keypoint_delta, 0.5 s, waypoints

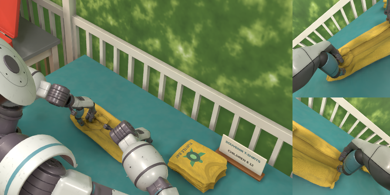R 51 1370 1200, 3 100 4, 68 -5 73, 19, tips 21 38 153, 30 78 154, 6 78 155. L -203 1361 1365, 2 100 3, -68 4 -73, 24, tips 21 -36 153, 30 -80 155, 6 -80 155. Base. Camera 1414, 4 66 75, 100 -6 0

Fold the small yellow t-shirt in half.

R514474495496498480490501503t500495500i500505500m500505500 L507473485482499494502503491t500504500i500497500m500496500 B500500500
